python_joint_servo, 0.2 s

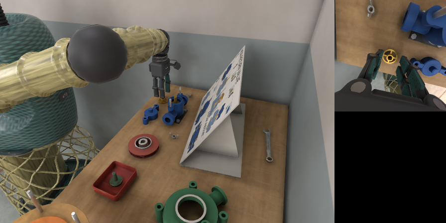R joints 111 9 76 109 107 74 -73, 557 196 55, 0 0 -100, -21 -98 0, 44. Torso joints 465. Camera 798 -664 569, -20 79 -58, 97 22 -4
arm.servo_j([1.930, 0.160, 1.329, 1.894, 1.863, 1.297, -1.280])
arm.gripper.move(0.044)
torso.move(0.465)

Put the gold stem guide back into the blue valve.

arm.servo_j([1.925, 0.160, 1.322, 1.900, 1.850, 1.286, -1.276])
